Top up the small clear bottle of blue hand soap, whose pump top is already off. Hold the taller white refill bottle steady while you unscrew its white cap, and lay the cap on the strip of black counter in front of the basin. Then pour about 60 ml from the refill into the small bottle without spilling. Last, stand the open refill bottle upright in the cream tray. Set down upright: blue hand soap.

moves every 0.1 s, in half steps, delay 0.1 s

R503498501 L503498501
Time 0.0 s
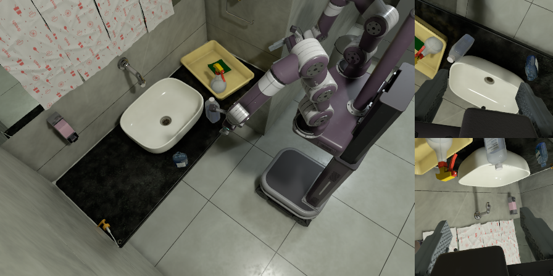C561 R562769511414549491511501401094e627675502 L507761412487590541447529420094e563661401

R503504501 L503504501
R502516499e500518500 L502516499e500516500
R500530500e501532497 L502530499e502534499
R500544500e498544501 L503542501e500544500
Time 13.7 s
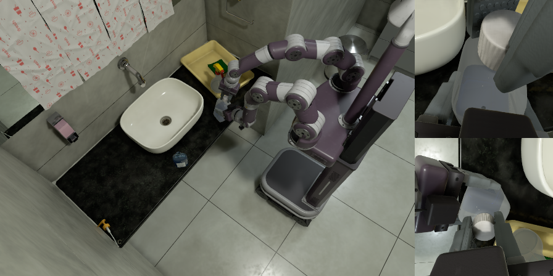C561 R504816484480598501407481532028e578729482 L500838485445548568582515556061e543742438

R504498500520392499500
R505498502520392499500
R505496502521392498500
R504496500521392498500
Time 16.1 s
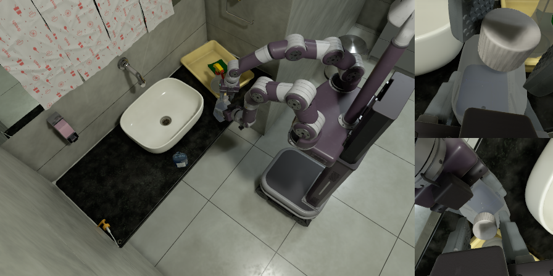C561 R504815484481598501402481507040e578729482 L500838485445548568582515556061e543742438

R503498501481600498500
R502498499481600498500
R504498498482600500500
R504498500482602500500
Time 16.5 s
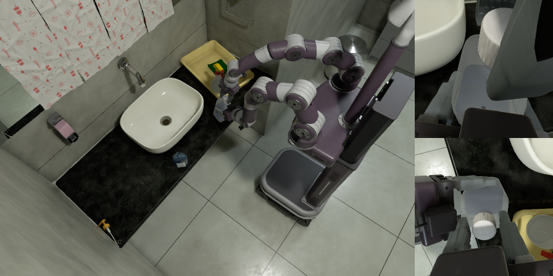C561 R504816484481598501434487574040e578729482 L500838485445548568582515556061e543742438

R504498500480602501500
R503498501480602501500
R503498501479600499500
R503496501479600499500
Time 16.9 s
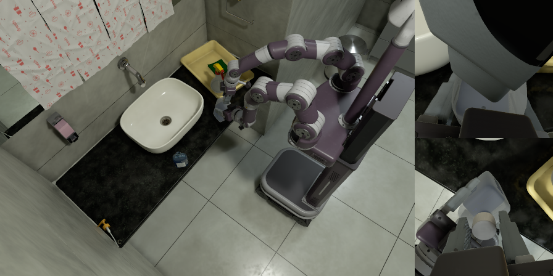C561 R504816484481598501503500600040e578729482 L500838485445548568582515556061e543742438

R503498501482600500500
R504498498482600500500
R504498498482602500500
R503498501480602501500
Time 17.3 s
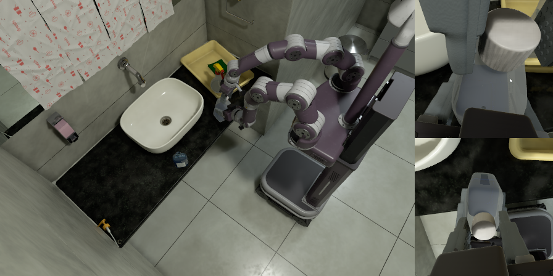C561 R504816484481598500570513570040e578729482 L500838485445548568582515556061e543742438

R503498501482594500494
R503498501488558499500
R502496499496520500494
hold
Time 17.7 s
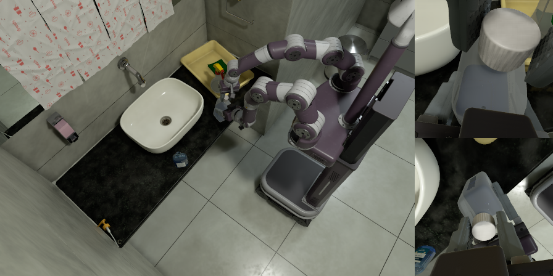C561 R504816484482598500596518522029e578729482 L500838485445548568582515556061e543742438

R504498500501500502494
hold
R504498500502492499500
R503496501507458501500
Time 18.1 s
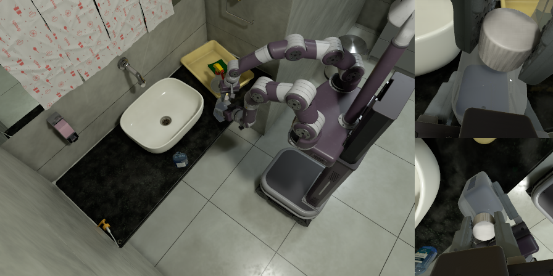C561 R504816484481598500596518522029e578729482 L500838485444547568582516556061e543743438

R503496501514422502500
R504496500518402500500
R504496500520398499500
R504496500519398502500
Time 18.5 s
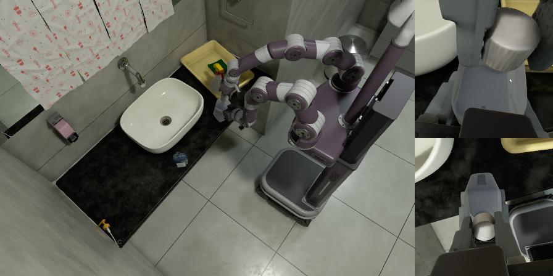C561 R504815484482598500568512573029e578729482 L500838485444548568582516556061e543742438

R504496500518400500500
R504496500518400500500
R504494500518398500500
R504494500518398500500
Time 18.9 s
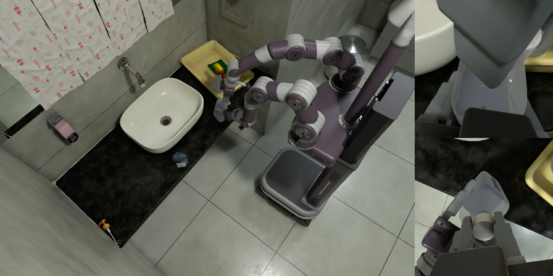C561 R504815484481598501509501600029e578729482 L500838485444548568582516556061e543742438

R504494500518400500500
R504494500517400498500
R504494500517398498500
R504494500517398498500
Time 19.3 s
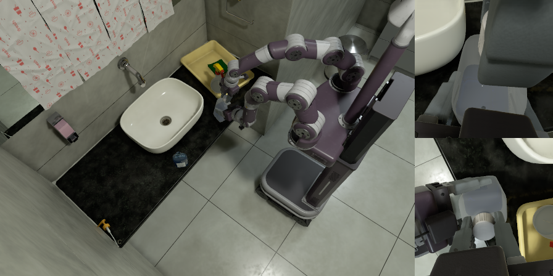C561 R504815484481598502432485572029e578728482 L500838485445548568582515556061e544742438

R504494500517398498500
R506494499517398498500
R506494499517400498500
R506494499517400498500
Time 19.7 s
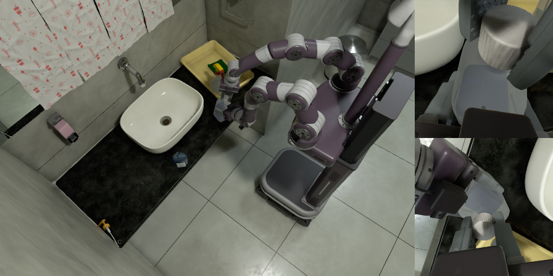C561 R504815484480598501402480503029e579728482 L500838485445548568582515556061e543742438

R506494499517398498500
R504494500519398497500
R504494500520398499500
R506494499518398500500
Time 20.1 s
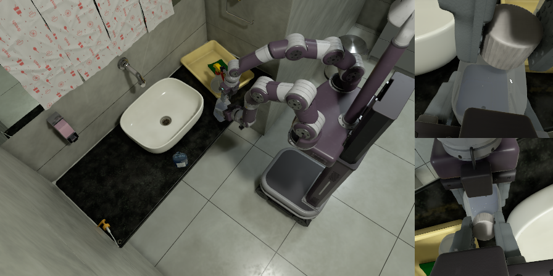C561 R504815484480598501427486433029e579728482 L500838485445548568582515556061e543742438

R507494501517406498500
R505498502511442499500
R503498501504478500500
hold
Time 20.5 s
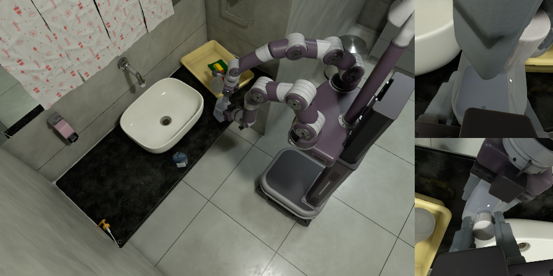C561 R505814484481598500472495404029e579727482 L500838485445548568582515556061e543743438

hold
R504498498498502501517
hold
R503498501
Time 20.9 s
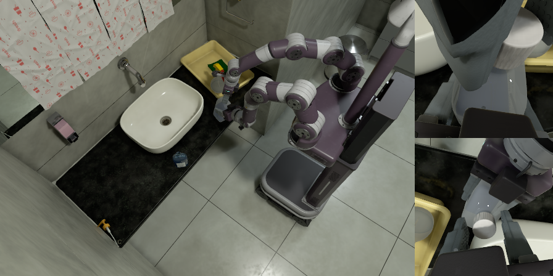C561 R505814484481598500473495404046e579727482 L500838485445548568582515556061e543742438

hold
R503494501
R507478501
R511462499501502502500
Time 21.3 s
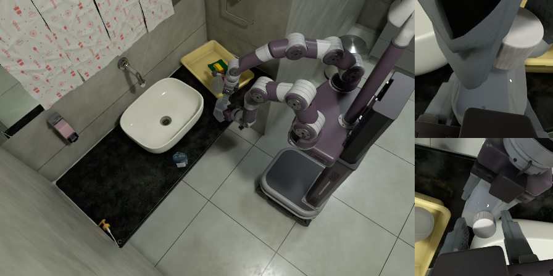C561 R505813484481598500473495404046e579727482 L500838485445548568582515556061e543742438

R511466499497516504500
R506478499490534507500
R504490500486552512500 L503496501499500498500
R503496501483566515500 L503498501500500496500
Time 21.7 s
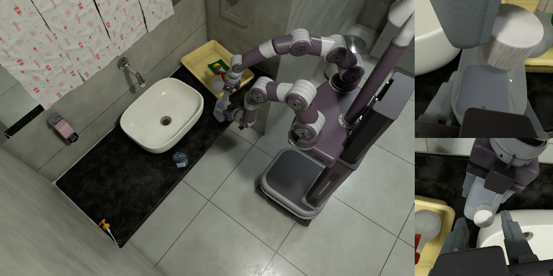C561 R506808484477597499457489410046e582722482 L500838485445548568582515556061e543742438

R504498500479574517500 L504496500500500496500
R504496500476578519500 L504496498501500493500
R504496500471580519500 L504496500501500493500
R503496501467580519500 L504498500499500494500
